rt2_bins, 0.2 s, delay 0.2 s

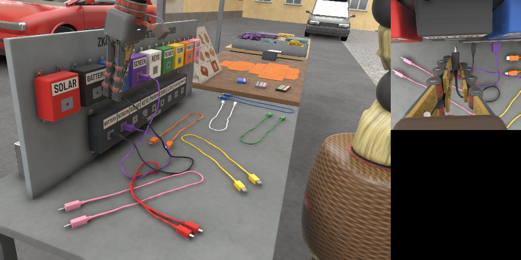R 755 130 222, 21 -7 -97, -28 -96 1, 12. Base. Camera 539 814 435, 3 -92 -39, -99 -7 8

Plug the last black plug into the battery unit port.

0 131 127 128 128 128 130 251 128 128 128
